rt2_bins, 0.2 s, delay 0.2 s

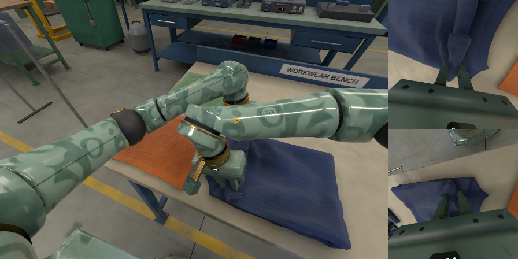R 366 -9 867, -2 -40 -92, 6 92 -40, 23. L 550 -26 865, -2 -38 -93, 7 92 -38, 23. Base. Head 19 49. Camera 184 25 1269, 62 21 -75, 32 -95 0

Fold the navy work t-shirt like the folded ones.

0 128 130 129 133 128 128 165 128 130 129 134 127 128 164 128 128 128 128 128
